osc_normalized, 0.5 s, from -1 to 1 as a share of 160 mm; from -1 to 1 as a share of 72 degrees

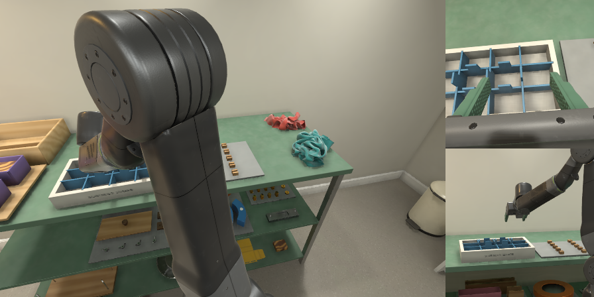R 476 359 206, 71 21 -67, 29 -96 0, 80. Base. Camera -82 6 595, 82 4 -58, 5 -100 0

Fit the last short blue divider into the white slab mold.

done
